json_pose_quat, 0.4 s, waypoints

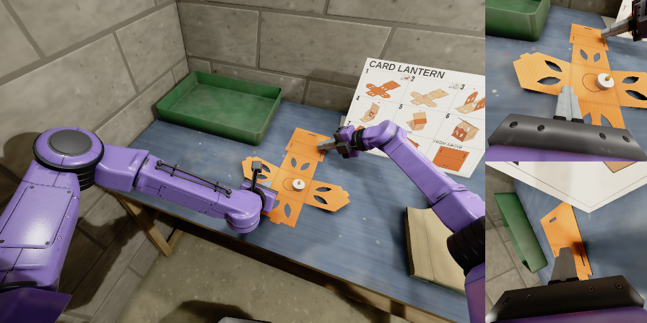R 723 -205 30, 41 64 -65, -35 -54 -76, 0. L 531 -20 24, 77 -28 -58, -34 -94 0, 0. Base. Camera 130 9 592, 65 8 -75, 12 -99 0
{"right": {"position": [0.723, -0.205, 0.030], "rotation": [0.404, -0.871, 0.254, -0.117], "gripper": 0.000}, "left": {"position": [0.531, -0.020, 0.024], "rotation": [0.080, 0.874, -0.154, 0.453], "gripper": 0.000}, "base": [0.000, 0.000, 0.000]}

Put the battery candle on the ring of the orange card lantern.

{"right": {"position": [0.679, -0.184, 0.076], "rotation": [0.331, -0.917, 0.172, -0.142], "gripper": 0.012}, "left": {"position": [0.546, 0.001, 0.064], "rotation": [0.071, 0.896, -0.164, 0.406]}, "base": [0.000, 0.000, -0.001]}
